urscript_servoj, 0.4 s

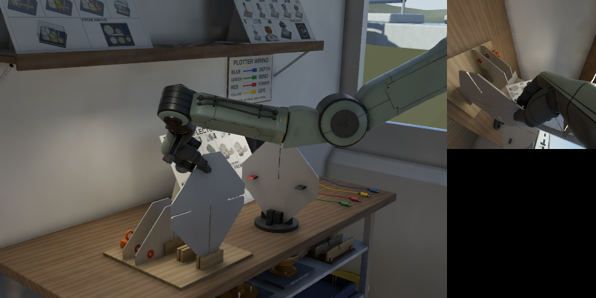R joints 7 53 47 -54 -99 17, 702 -263 277, -64 -39 -67, 60 -79 -12, 0, tips 19 40 150, 28 55 145, 6 55 142, -13 45 71. Torso joints 787. Base. Camera 793 1104 651, -10 -97 -23, -99 10 2
servoj([0.1243, 0.9245, 0.8209, -0.9379, -1.7234, 0.2900])
rq_move(255)
set_thumb([0.019, 0.040, 0.150])
set_index([0.028, 0.055, 0.145])
set_middle([0.006, 0.055, 0.142])
set_ring([-0.013, 0.045, 0.071])
set_torso([0.787])
set_base([0.000, 0.000, 0.0000])

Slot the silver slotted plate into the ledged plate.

servoj([0.1236, 0.9342, 0.8502, -0.9469, -1.7499, 0.2563])
set_thumb([0.021, 0.077, 0.134])
set_index([0.026, 0.041, 0.137])
set_middle([0.007, 0.043, 0.133])
set_base([0.000, 0.000, 0.0001])
